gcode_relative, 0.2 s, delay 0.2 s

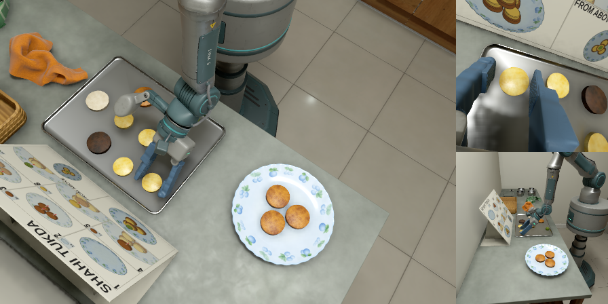R 591 181 845, 71 -6 -70, 0 -100 9, 58. Camera 761 487 1745, -36 -19 -91, -63 77 8

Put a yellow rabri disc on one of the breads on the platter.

G91 G1 X0.0 Y0.0 Z0.0 A0.0 B0.0 C0.0 S40.6
